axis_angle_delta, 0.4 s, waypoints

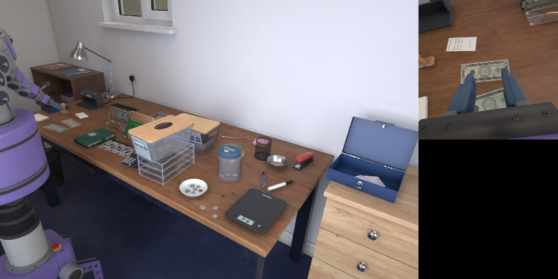R 517 476 136, 70 -3 -71, -4 -100 0, 44. Base. Camera -307 -1229 746, 74 51 -45, 58 -82 1

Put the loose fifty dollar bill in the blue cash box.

position: -0.9 2.1 -2.0; rotation: 0.24 -0.17 0.96 2.1
base: 0.0 0.0 0.0
